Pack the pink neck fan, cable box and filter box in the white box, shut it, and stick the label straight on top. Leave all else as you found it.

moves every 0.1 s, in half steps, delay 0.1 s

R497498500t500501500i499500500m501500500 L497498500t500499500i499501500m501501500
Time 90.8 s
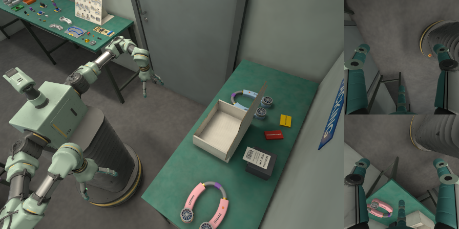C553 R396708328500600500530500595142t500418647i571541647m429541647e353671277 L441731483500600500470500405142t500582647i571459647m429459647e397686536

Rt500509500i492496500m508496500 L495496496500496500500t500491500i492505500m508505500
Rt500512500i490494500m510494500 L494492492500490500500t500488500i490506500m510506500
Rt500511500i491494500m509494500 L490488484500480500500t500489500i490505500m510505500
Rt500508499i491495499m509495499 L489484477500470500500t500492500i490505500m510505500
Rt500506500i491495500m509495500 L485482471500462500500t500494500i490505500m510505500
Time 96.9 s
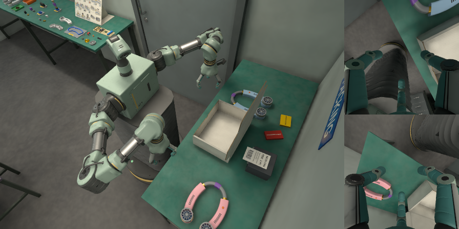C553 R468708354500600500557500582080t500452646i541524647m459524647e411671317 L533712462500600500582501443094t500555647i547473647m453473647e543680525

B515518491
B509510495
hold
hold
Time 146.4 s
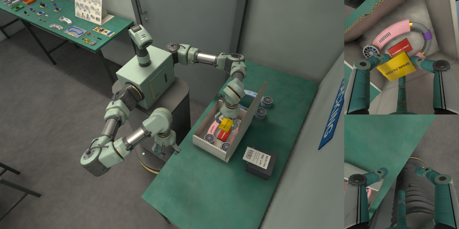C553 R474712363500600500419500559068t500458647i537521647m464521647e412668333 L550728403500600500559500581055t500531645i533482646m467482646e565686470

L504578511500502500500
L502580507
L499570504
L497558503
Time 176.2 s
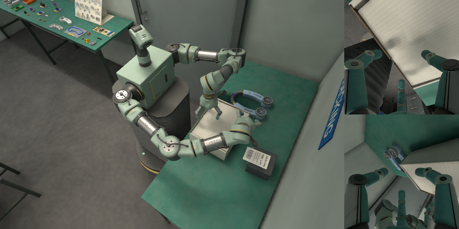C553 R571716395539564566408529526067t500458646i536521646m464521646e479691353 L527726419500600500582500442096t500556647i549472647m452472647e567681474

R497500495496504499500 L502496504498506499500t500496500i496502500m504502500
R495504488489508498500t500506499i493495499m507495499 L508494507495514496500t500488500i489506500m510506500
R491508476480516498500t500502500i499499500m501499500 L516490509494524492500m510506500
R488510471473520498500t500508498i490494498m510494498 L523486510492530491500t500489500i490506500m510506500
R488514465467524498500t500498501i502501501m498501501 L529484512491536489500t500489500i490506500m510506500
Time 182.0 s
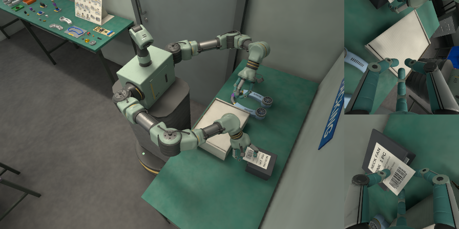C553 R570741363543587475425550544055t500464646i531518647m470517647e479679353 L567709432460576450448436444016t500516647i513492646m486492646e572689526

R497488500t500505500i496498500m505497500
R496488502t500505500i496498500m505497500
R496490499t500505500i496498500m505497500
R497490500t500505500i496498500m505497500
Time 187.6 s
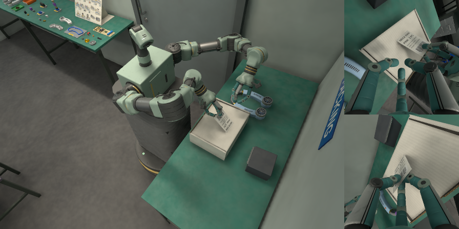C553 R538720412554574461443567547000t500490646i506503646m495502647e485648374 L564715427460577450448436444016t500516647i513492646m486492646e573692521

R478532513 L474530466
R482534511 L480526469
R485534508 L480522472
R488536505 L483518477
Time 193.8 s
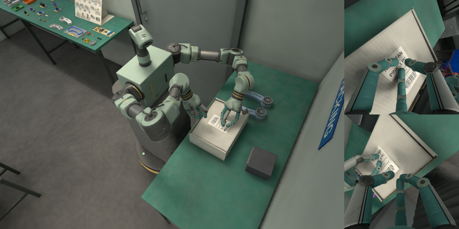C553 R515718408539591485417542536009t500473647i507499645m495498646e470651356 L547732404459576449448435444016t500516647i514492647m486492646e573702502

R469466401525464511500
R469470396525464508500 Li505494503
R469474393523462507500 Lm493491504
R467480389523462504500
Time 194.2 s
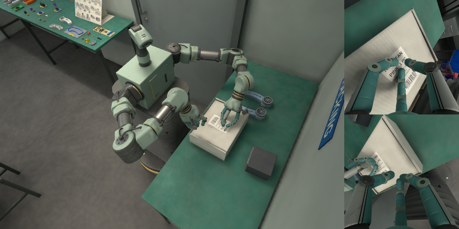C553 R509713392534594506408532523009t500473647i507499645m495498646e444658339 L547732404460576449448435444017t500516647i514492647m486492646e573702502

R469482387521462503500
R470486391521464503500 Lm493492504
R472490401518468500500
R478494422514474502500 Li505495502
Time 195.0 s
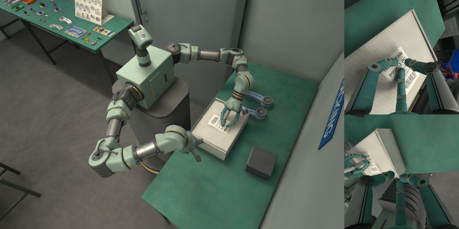C553 R501710364525591534404527498009t500473647i507499645m495498646e419670332 L547732404460576450448436444017t500516647i515492647m486491646e573702502

R500498503
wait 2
Li503495502
R500498503
R502498504 Lm492493504
hold
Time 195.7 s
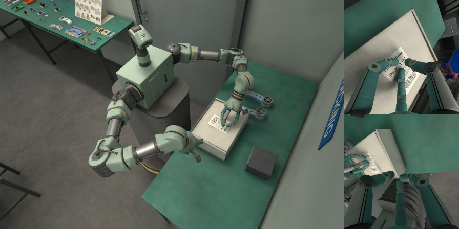C553 R501710364525591534404527498009t500473647i507499645m495498646e419670332 L547732404460576450448436444017t500516647i515492647m486492647e573702502

hold
hold
L486508509
L473508519i502495502
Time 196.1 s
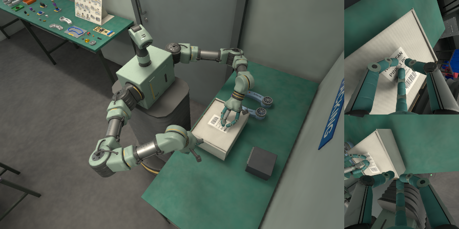C553 R501710364525591534404527498009t500473647i507499645m495498646e419670332 L547732404460576450448436444017t500516647i515492647m486492647e573702502

L459508528m492494504
L451510534
L448508535i499496501m491493504
L448508535
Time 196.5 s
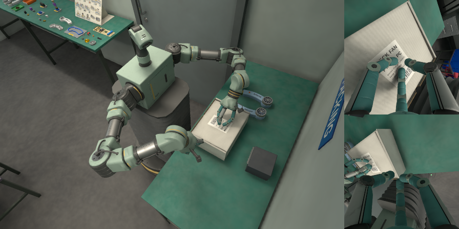C553 R501710364525591534404527498009t500473647i507499645m495498646e419670332 L541732408460576449448436444019t500516647i519492648m486492647e573703506

L447508520i496495500
L454508504i497495500
L466506484i497496500
L482506469
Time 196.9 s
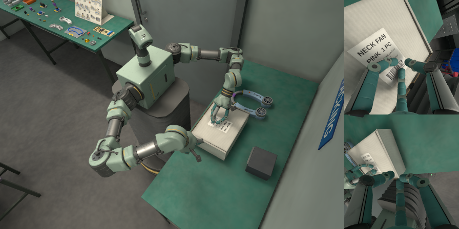C553 R501710364525591534404527498009t500473647i507499645m495498646e419670332 L534732409460576449448436444018t500516647i514491647m485491647e573704506

L506506463i499497500m494494502
L525506463
L539504465i502498501m498494502
L545504467i503499501m501494501
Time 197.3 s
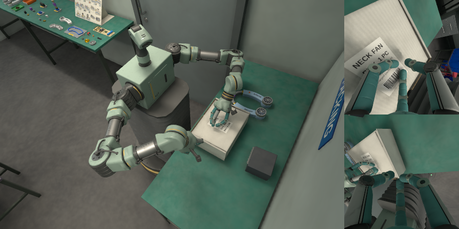C553 R501710364525591534404527498009t500473647i507499645m495498646e419670332 L535732404459576450448436444019t500516647i511490646m479493648e573704501

R502498501 L547504467i504499502m503494501
L548502470i504499502m505494500
L547504483i504499502m510492499
L546502503i505498502m508494500
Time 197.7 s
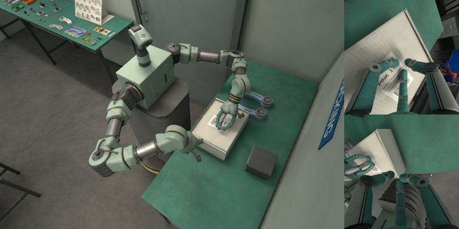C553 R502710364525591534404527498009t500473647i507499645m495498646e419670332 L543732399459576450448435444018t500516647i512492646m480494648e572703497

L541504526i505497502m507493500
L539502540m506492500
L533504547i504495502m503491500
L522504551
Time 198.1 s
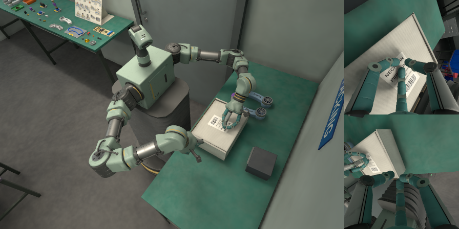C553 R501710364525591534404527498009t500473647i507499645m495498646e419670332 L550732403459576450448435444014t500516647i515494646m490492646e573702501

L500504548i503495502
L477504544i502494502m497493502
L462504541m495493503
L454506540i500494501m494493503
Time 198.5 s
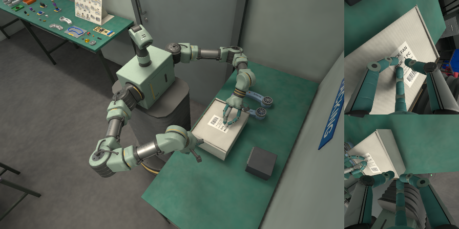C553 R502710364525591534404527498009t500473647i507499645m495498646e419670332 L549732409460576449448435444015t500516647i517493647m492490645e573702507

L451506537i499494501m493494504
L453506536i498494501m492494504
L457506534i497494500m491494504
L464506529m491495504
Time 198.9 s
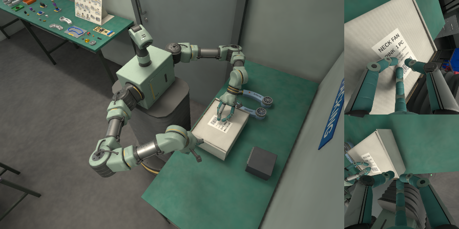C553 R502710364525591534404527498009t500473647i507499645m495498646e419670332 L542732414460576449448436444016t500516647i516492647m491489645e573703512

L474506520m490495504
Li498496501m490496504
Lm489496504
Lm490497504
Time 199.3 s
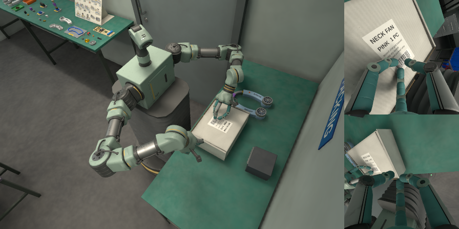C553 R502710364525591534404527498009t500473647i507499645m495498646e419670332 L539732417460576449448436444016t500516647i514491647m488490646e573704514

hold
Rt500506500i505507501m498505499 L496502505t500504500i503494501m488494503
R497490503t500498500i519514502m479516501 L495484506t500513500i512489500m480488501
R497482503t500488500i526518502m472519501 L499462510t500520500i522483499m472482499
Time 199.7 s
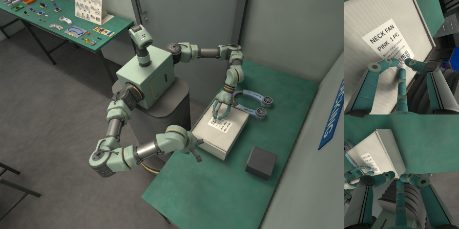C553 R502710364525591534404527498014t500476647i512505646m492503645e419670332 L538732417460576450448436444026t500521647i515489646m479490647e573703514

R499476502t500479500i528518501m468519502 L514434526t500525500i532479498m466477497
R500476503t500475500i526516500m472517501 L533416545t500526500i528486498m475484496
Rt500481499i518511499m481512499 L553418570t500519500i516495500m491495499
R499490504m490507499 L565432589i506500501m501501501
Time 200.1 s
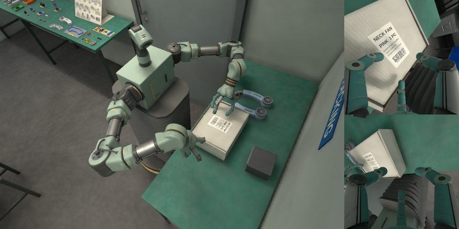C553 R502706364525591534404527498078t500452647i540523647m459523648e419669332 L542722422460577450448436444092t500549647i545471645m448470645e573699517

Rm496503499 L578452603
Rt500499500 L581466608i499501501m503502501
Ri501501500 L584474608i499501500
L582478607
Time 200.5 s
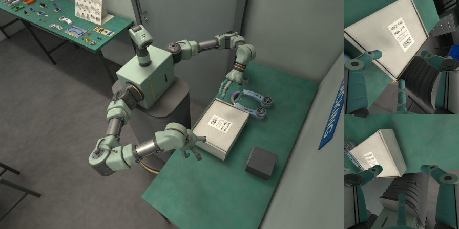C553 R502706364525591534404527498093t500445646i547527646m453528646e419668332 L557714441460576450448435444095t500555647i548472647m452472647e570692536

L578480603
L568480592
L554482574
L539484553
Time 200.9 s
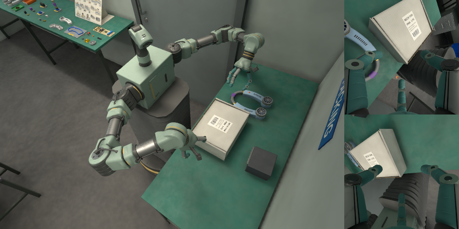C553 R502706364525591534404527498094t500445646i548527646m453528646e419668332 L568711456459576450448435444094t500555647i547472647m452472647e567690545

L522490530
hold
hold
hold
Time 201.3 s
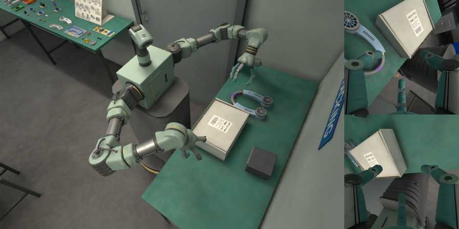C553 R502706364525591534404527498094t500445646i548527646m453528646e419668332 L572709461459576450448436444094t500555647i547472647m452472647e565689549

hold
hold
R497496500
R496496499
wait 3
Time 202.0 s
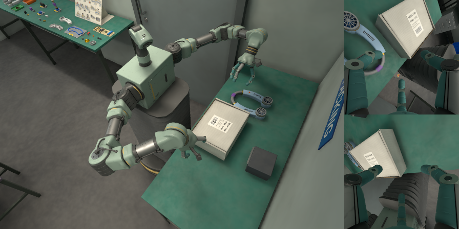C553 R501706364525591534404527498094t500445646i548527646m453528646e419668332 L572709461460577450448436444094t500555647i547472647m452472647e565689549

hold
hold
hold
hold
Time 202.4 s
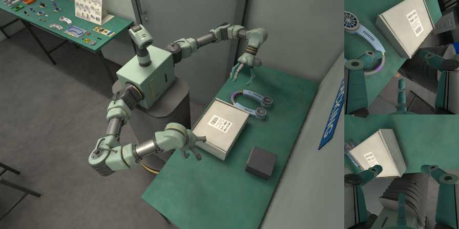C553 R501706364525591534404527498094t500445646i548527646m453528646e419668332 L572709461460577450448436444094t500555647i547472647m452472647e565689549

hold
hold
hold
hold
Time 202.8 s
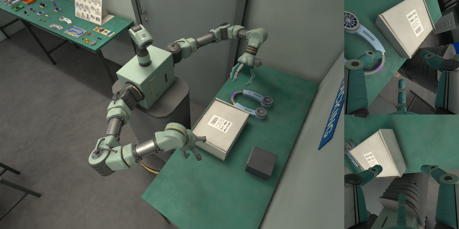C553 R501706364525591534404527498094t500445646i548527646m453528646e419668332 L572709461460577450448436444094t500555647i547472647m452472647e565689549

done
